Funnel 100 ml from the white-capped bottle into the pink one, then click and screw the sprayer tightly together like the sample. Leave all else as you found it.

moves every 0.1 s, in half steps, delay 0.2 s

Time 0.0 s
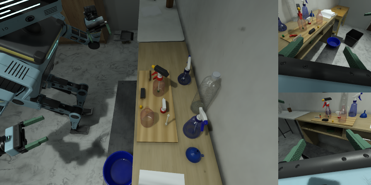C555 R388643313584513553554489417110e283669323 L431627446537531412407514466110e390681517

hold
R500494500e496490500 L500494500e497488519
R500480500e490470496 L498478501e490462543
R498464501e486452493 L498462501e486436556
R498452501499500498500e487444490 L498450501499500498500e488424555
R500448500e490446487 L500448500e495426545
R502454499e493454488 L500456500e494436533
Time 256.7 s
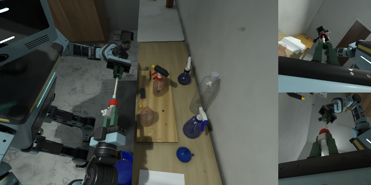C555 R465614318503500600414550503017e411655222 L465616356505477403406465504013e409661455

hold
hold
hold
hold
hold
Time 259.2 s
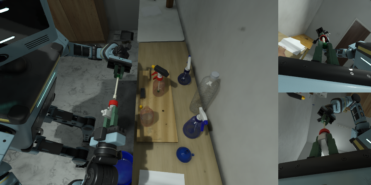C555 R465614318503500600414550503017e411655222 L466614355504477403406465504013e411660454

L498500494
L499500492
L501500491
L501500491
L499500492
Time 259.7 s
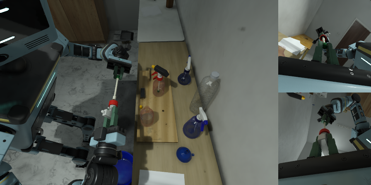C555 R465614318503500600414550503017e411655222 L466614354504477403406465504013e412661453

L499500492
L501500491
L501500491
L500500494
L500500494
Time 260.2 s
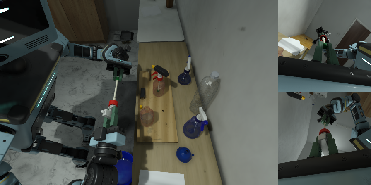C555 R465614318503500600414550503017e411655222 L466614351504477403406465504013e413661452

hold
hold
hold
L498500496
L499500492
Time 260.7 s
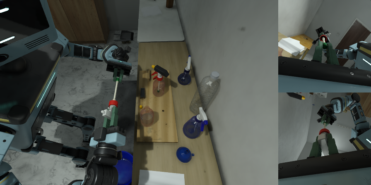C555 R465614317503500600414550503017e411655222 L466614350504477403406465504013e413661452

L498500486
L499500483
L498500479
hold
hold
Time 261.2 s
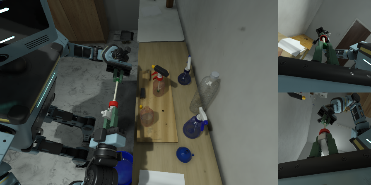C555 R465614317504500600414551503017e411655222 L466614349505477403406465504013e414661451

hold
hold
L496500495
L497500503
L498500510
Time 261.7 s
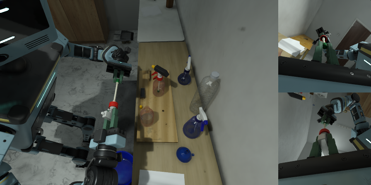C555 R465614316504500600414551503017e411655222 L466614348505477403406465504013e414661451

L499500513
hold
L502500506
L502500504
hold
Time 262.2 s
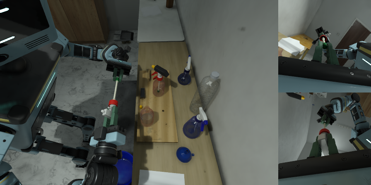C555 R465614318503500600414550503017e411655223 L466614351504477403406465504013e413661452

hold
L500500500
L500500496500500500521
L500500496
hold
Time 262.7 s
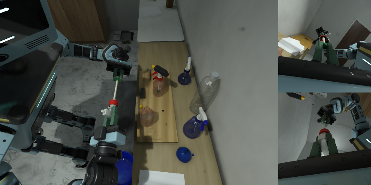C555 R465614318503500600414550503017e411655222 L466614350504477403406465504013e413661452

hold
hold
hold
hold
hold
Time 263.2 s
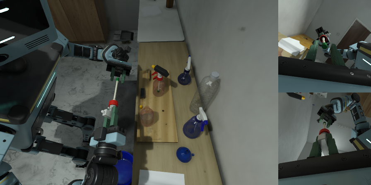C555 R465614318503500600414550503017e411655222 L466614350504477403406465504034e414661452

hold
hold
hold
hold
hold
